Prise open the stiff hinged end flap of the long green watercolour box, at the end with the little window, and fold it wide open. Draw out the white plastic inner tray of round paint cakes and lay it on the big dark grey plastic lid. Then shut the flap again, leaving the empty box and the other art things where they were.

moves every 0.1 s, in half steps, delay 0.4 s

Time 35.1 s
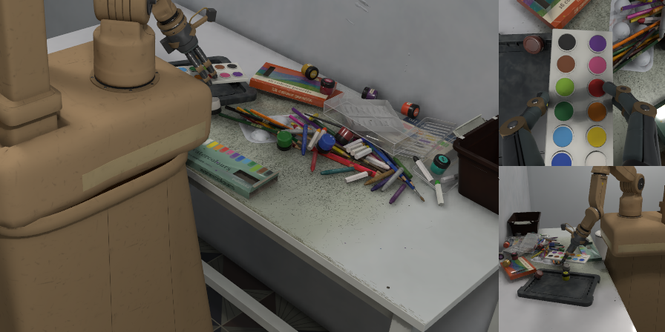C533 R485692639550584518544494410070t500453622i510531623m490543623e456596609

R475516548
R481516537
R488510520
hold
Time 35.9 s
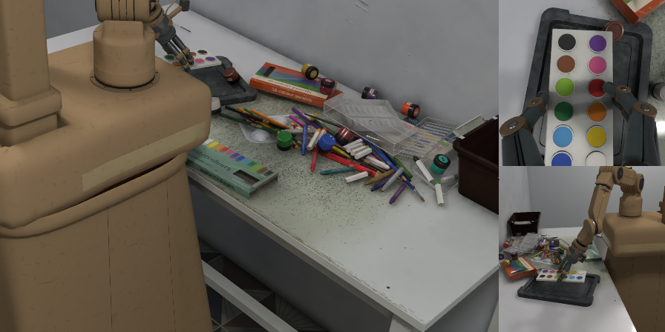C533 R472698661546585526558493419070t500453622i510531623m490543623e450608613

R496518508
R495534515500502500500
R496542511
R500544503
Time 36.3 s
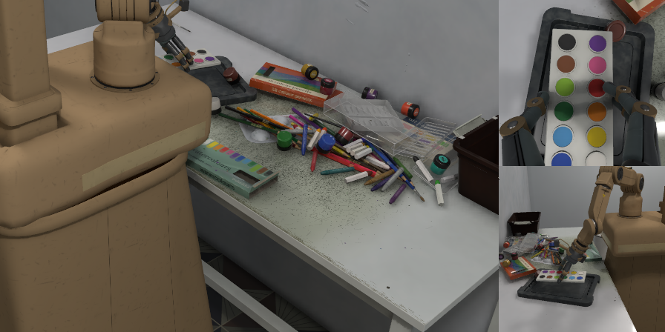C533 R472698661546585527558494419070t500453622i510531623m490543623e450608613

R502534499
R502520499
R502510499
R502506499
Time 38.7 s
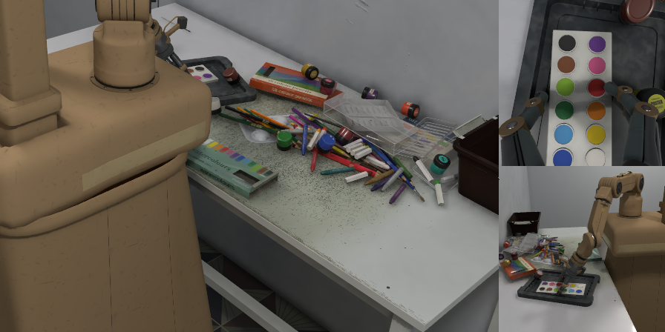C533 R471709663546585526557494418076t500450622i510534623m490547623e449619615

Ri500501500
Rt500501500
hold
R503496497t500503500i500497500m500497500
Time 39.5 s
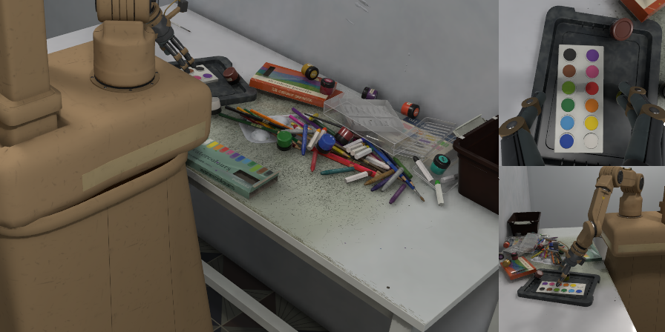C533 R471699663546585526557494418086t500449622i510550623m490550623e449610614

R550488429501496504500t500504500i500488500m500488500
R554490415500496506500t500504500i500488500m500488500
R559492408498496504500t500506500i500488500m500488500
R560496407498496504500t500508500i500488500m500488500
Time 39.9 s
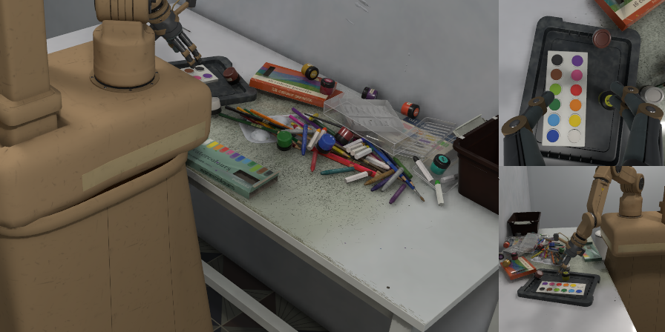C533 R478693655544585528559496419062t500460622i510537623m490538623e454599611

R558500411498496504500t500510500i500495500m500493500
R558502414498496504500t500512500i500495500m500495500
R561502417500494506500t500512500i500496500m500496500
R560500420500494506500t500503499i500495499m500496499
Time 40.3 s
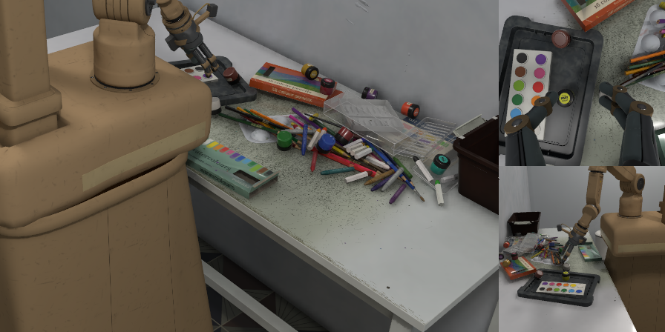C533 R490691636539587530562499422043t500466622i510524623m490524623e465590605

R559500421501494504500t500509497i500489497m500490497
R559500421501494504500t500503500i500499500m500499500
R555500419500494506500t500507499i500497499m500497499
R549502416500492506500t500498502i500504502m500504502
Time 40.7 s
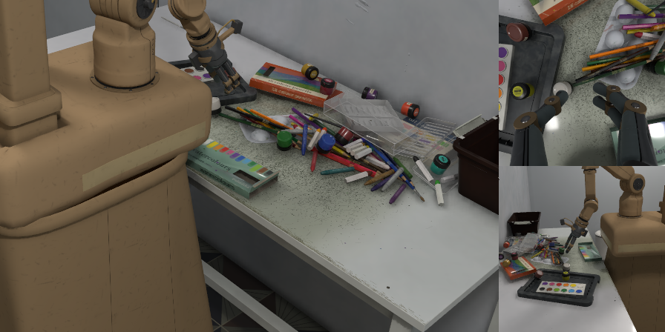C533 R502691618533589532566502425025t500478622i510518623m490518623e481587597

R545502411500492506500t500499501i500503501m500503501
R543504406500492506500
R535504405500492506500
R524504408498492507500
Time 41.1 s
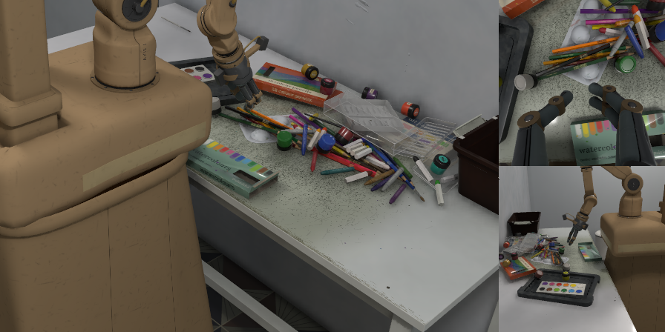C533 R513691600527590535570506428017t500483621i510515622m490515622e497587580

R511504420497494505500
R499504430497494505500
R489502438498496504500
R482502442500496503500
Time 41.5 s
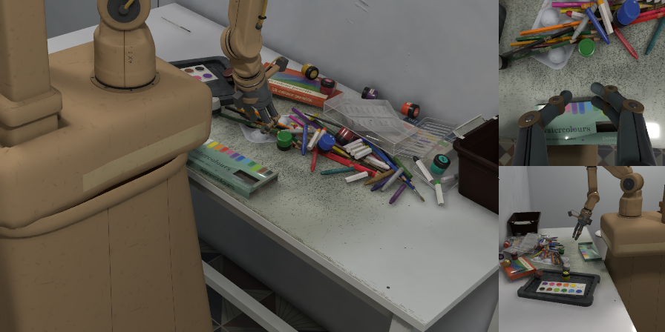C533 R519692580520591537573511433022t500481622i510517623m490518623e503587559

R475502445498496504500
R473502452498496504500
R484500472
hold
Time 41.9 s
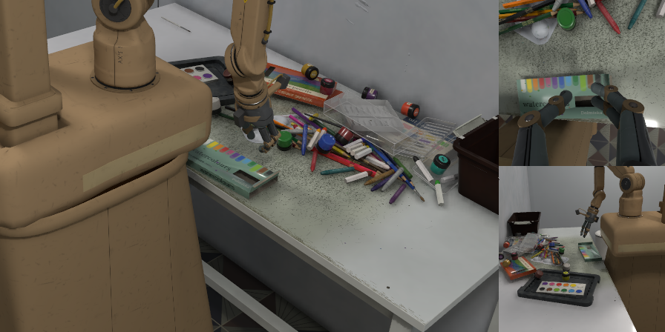C533 R516692565516591538575513436022t500481622i510517623m490518623e501588546

hold
hold
hold
hold
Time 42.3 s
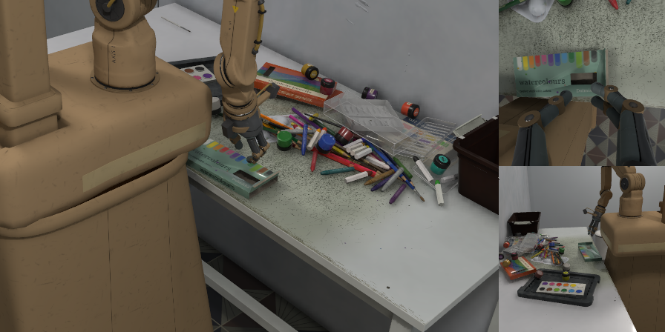C533 R512692559514592538576514437022t500481622i510517623m490518623e499587540

R501502502
hold
hold
hold
R511526507
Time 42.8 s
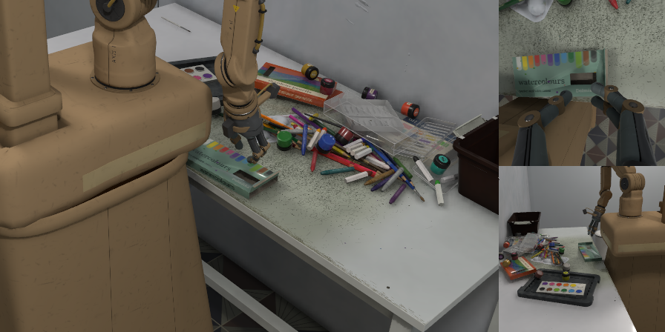C533 R512692559514592537576514437022t500481622i510517623m490518623e499587540

R518548511
R518552511
R515542508
R511530504
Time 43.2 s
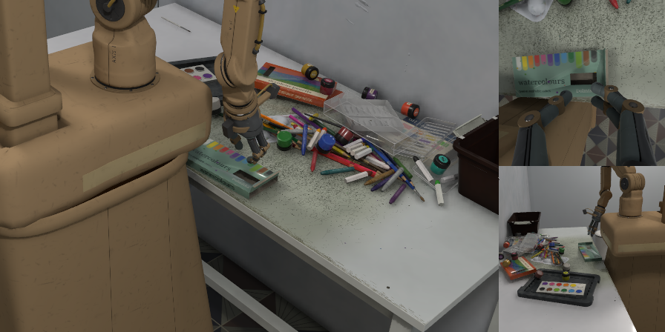C533 R513695559514592537576514437022t500481622i510517623m490518623e501590540

R510518499
R513508494
R515502490
R514502488
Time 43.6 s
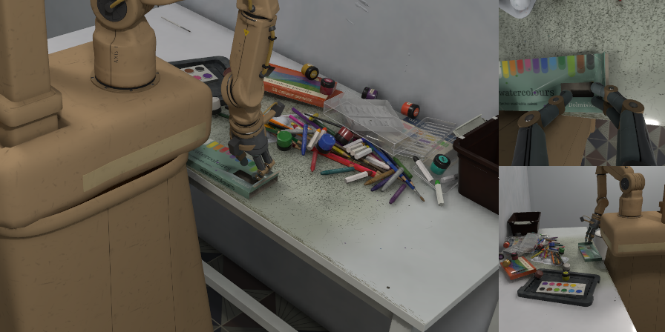C533 R516704561513592537576515437022t500481622i510517623m490518623e507599541

R512504490
R510508494
R509512495
R506514498
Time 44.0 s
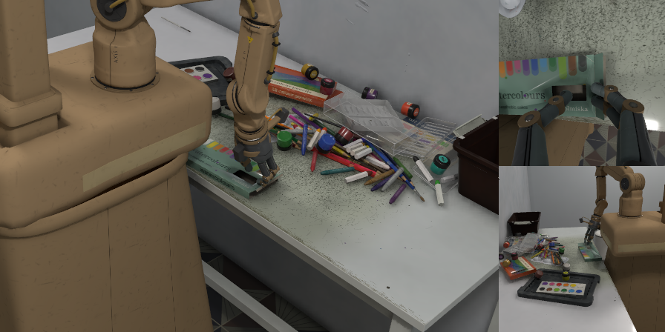C533 R518705559514592538576514437022t500481622i510517623m490518623e507600540

R504514499
R501514502
R498512501
hold
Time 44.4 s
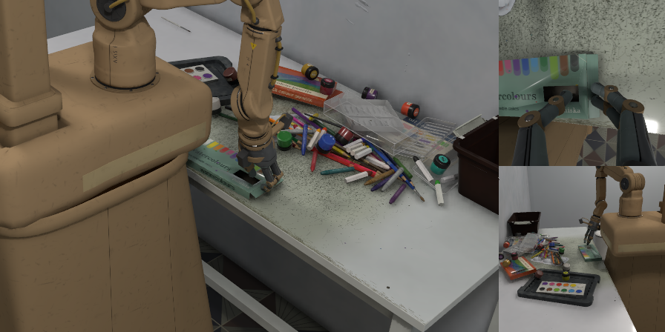C533 R520708558514592538576514437022t500481622i510517623m490518623e507603539

R501502502
hold
R501500502500498500500
hold
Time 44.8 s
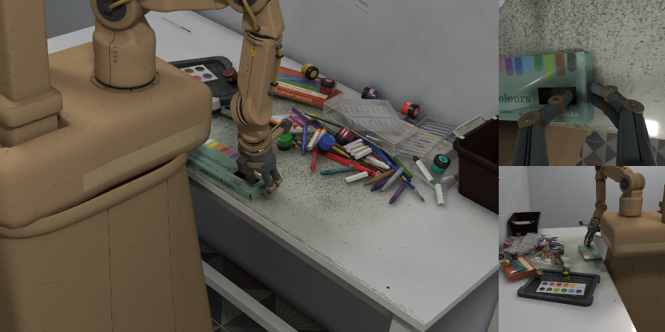C533 R520710558514592537576514437022t500481622i510517623m490518623e508605539

R502500499
hold
hold
Rt500503500i500497500m500497500
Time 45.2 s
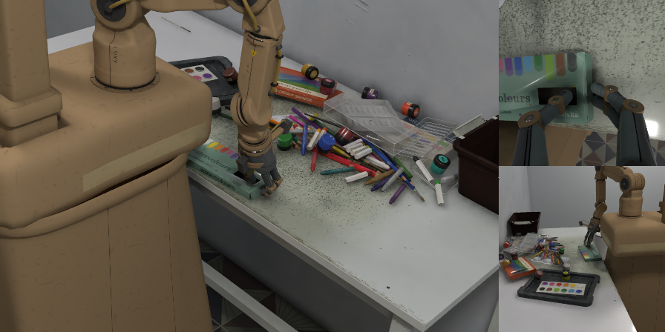C533 R520710558514592538577514438022t500481622i510517623m490518623e508605539

Rt500505500i500495500m500495500
Rt500503500i500498500m500498500
Rt500504499i500497499m500497499
Rt500506498i500495499m500495499
hold
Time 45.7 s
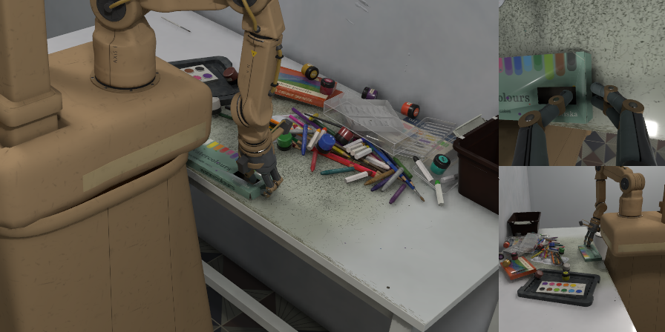C533 R520710558514592538577514438018t500483622i510516623m490516623e508605539

Ri500496499m500496499
Ri500497499m500496499
Rm500497499
Ri500498499
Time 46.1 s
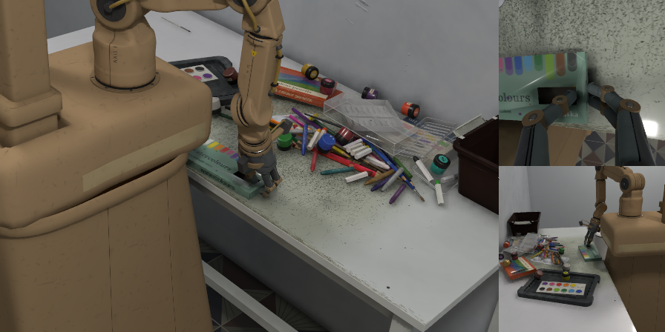C533 R520710558514592538577514438009t500488621i510511623m490512623e508605539

Rt500502500
Ri500499500m500498500
R501500502t500501500m500499500
R501498502t500500499i500501500m500501500
R501496502t500499500i500501500m500501500
R501494502t500498500i500502500m500502500
R501490502t500497500i500503500m500503500
R501482502t500493500i500508500m500507500
R500464500t500487500i500513500m500512500
R502448499t500483501i500517501m500516500
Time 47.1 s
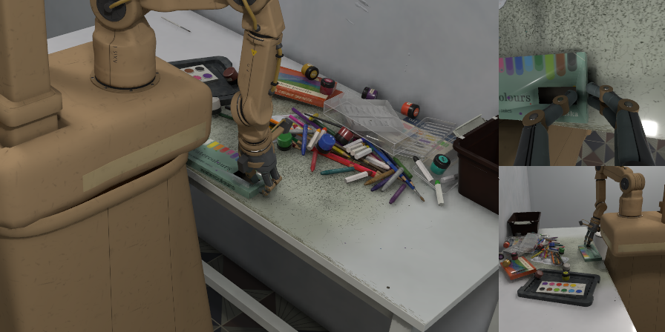C533 R520709558514592538577514437011t500487621i510512623m490513623e508604539

R509438498t500480501i500520501m500519500
R516434494500500500500t500480500i500520500m500520500
R528432489t500480500i500520500m500520500
R532436486t500481500i500520500m500520500
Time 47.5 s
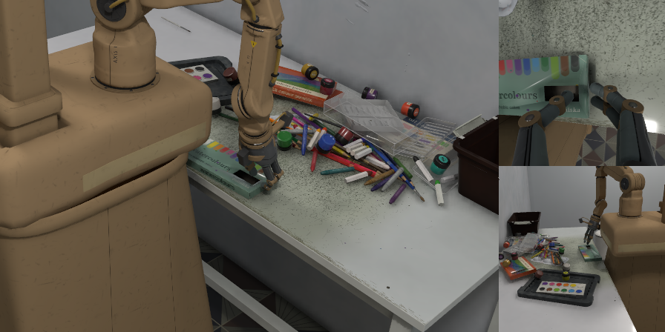C533 R520703558514592537577514437028t500478622i510521623m490521623e505597540

R522460489t500481500i500520500m500516500
Rt500487500i500516499m500516499
R503498500i500510499m500510499
Rt500496500
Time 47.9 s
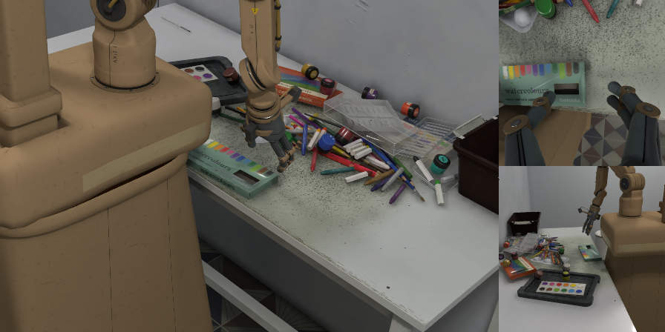C533 R524689556514592537577514437074t500455623i510543624m490544624e498585542

Rt500497500m500502500
hold
hold
hold
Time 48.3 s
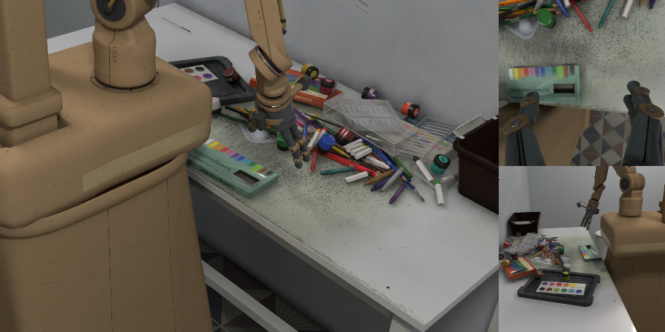C533 R525685555514592537577514438106t500439623i510562623m490561623e498584542

hold
hold
hold
hold
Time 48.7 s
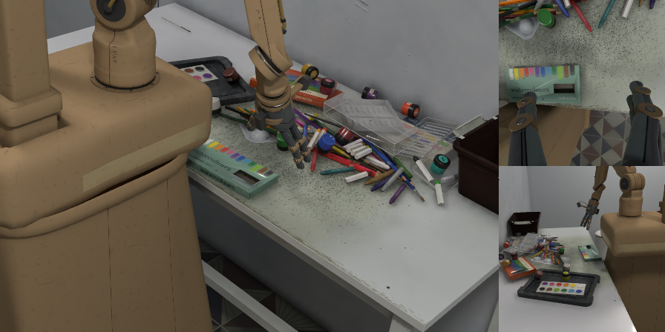C533 R525685555514592537577514438106t500436623i510563623m490563623e498584542

hold
hold
hold
hold
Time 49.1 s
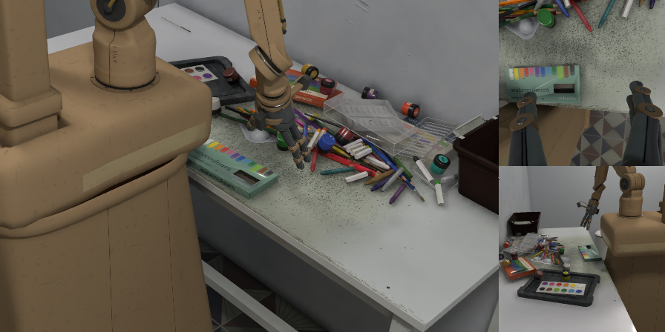C533 R525685555514592537577514438106t500436623i510563623m490563623e498584542

hold
hold
hold
hold
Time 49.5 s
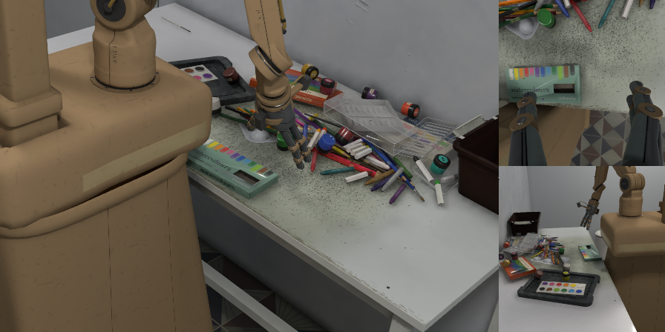C533 R525685555514592537577514438106t500436623i510563623m490563623e498584542

done
